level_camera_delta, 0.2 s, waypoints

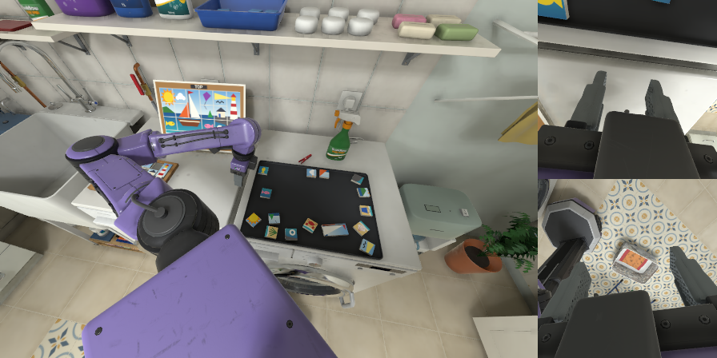R 519 144 -373, 0 100 0, 64 0 -77, 94. L -101 537 422, -17 98 4, -23 0 -97, 48. Base. Head 50 52. Camera 608, 0 79 61, 100 0 0

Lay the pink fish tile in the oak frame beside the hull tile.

R500500500 L570520470501500503500 B500500501 E499500
